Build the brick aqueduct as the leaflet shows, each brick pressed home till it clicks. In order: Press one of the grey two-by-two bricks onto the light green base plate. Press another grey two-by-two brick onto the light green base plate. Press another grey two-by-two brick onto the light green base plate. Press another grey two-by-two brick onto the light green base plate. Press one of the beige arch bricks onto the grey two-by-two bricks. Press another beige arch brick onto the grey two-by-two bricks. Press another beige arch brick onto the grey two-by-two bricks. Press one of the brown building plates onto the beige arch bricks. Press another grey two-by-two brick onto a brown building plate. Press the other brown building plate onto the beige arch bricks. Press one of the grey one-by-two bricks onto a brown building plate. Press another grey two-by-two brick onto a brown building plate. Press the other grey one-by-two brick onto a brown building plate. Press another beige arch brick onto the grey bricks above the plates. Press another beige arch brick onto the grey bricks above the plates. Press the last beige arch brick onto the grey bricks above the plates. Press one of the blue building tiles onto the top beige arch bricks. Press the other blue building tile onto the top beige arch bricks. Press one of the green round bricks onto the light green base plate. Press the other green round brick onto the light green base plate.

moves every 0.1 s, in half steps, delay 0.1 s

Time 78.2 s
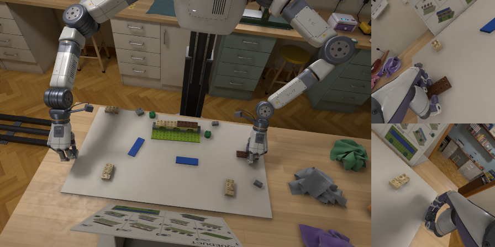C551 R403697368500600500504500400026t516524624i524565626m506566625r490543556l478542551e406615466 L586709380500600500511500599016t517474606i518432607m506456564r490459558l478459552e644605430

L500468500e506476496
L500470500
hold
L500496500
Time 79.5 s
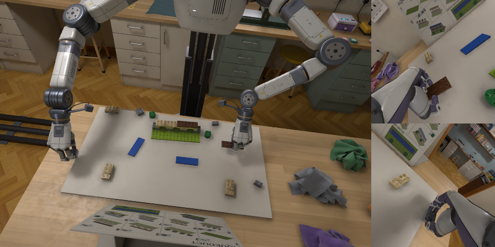C551 R403697368500600500504500400026t516524624i524565626m506566625r490543556l478542551e406615466 L562699388499600502509498600016t517474606i518432607m506456564r490458558l478459552e634605422

L388480539502496501500e422530464
L388480539e416528466
L390482538502498501500e412528471
L390482538502498501500e408526475
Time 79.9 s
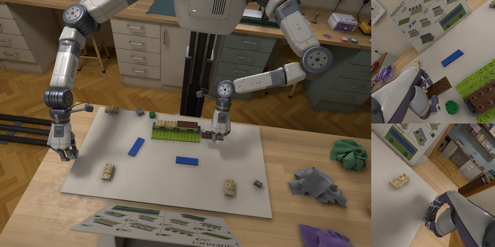C551 R403697368500600500504500400026t516524624i524564626m507566625r490543556l478542551e406615466 L542696395499600503508497600016t517474606i518432607m506456564r490458558l478459552e622610416

L389482537503496503500e404524480
L388482539e400526487
L390482538502498501500e398524493
L390482540502498501500e395522498
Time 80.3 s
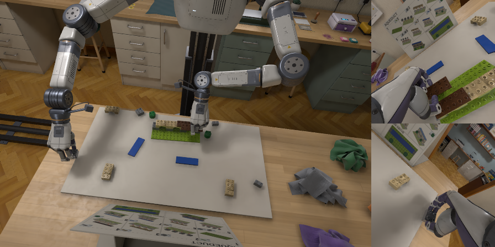C551 R403697368500600500504500400026t516524624i524564626m507566625r490543556l478542551e406615466 L517692404497600504505496600016t517474606i518432607m506456564r490458558l478459552e598616412

L389482537e395518505
L395492538502498501500e399520513
L405504534502498501500e407520521
L439524523501498503500
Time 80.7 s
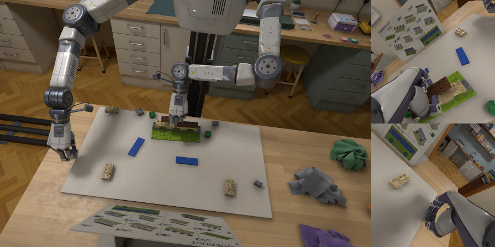C551 R403697368500600500504500400026t516524624i524564626m507566625r490543556l478542551e406615467 L498690411497600506504495600016t517474606i518432607m506456564r490458558l478459552e581619413

L472536509e475530521
L496528500e498524514
L502510501500500500500
L501500498
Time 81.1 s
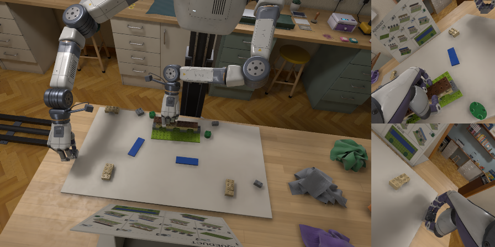C551 R403697368500600500504500400026t516524624i524564626m507566625r490543556l478542551e406615467 L492695413496600506503494600016t517474606i518432607m506456564r490458558l478459552e574624417

hold
hold
hold
Lt500496499
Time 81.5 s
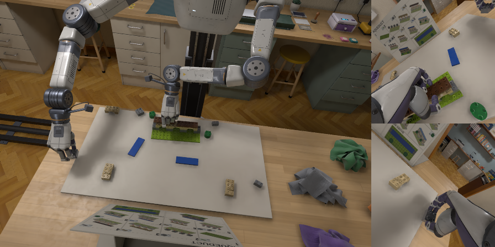C551 R403697368500600500504500400026t516524624i524564626m507566625r490543556l478542551e406615466 L492695412496600506503494600016t517474606i518432607m506456564r490458558l478459552e574624417

L502500501
hold
hold
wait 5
L504508500502500501500
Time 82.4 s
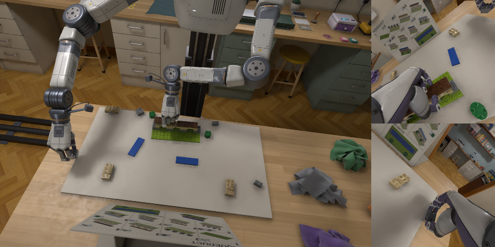C551 R403697368500600500504500400026t516524624i524564626m507566625r490543556l478542551e406615466 L492695413496600506503494600016t517474606i518432607m506456564r490458558l478459552e574624417

L510514498504498502500
L510516498
L507512499
L504510502
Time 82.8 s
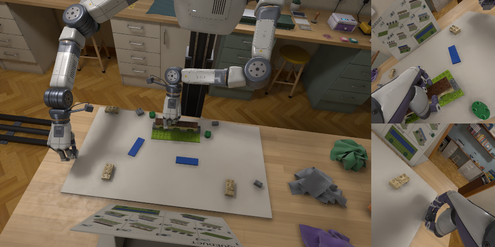C551 R403697368500600500504500400026t516524624i524564626m507566625r490543556l478542551e406615466 L493698412495600507503493600016t517474606i518432607m506456564r490458558l478459552e575625418

L502506505
L499502502
L498502499
L499502497
L502502496
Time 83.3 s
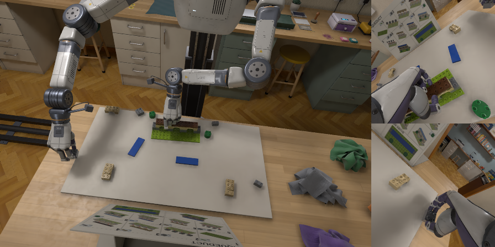C551 R403697368500600500504500400026t516524624i524564626m507566625r490543556l478542551e406615466 L494698413495600507503493600016t517474606i518432607m506456564r490458558l478459552e576626418

L503502497
L505502498t500497499l500501501
L503502499
L500502500
Ll500501500
